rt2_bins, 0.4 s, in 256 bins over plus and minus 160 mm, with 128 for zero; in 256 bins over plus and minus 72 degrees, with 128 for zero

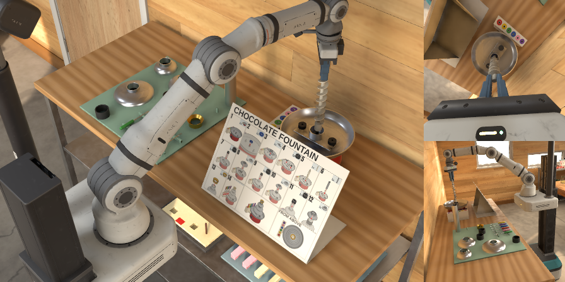R 737 -138 342, 0 -1 -100, 74 67 0, 11. Base. Camera -453 -906 1384, 50 53 -68, 71 -71 -3

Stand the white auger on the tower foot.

0 129 129 123 128 128 128 242 128 128 128
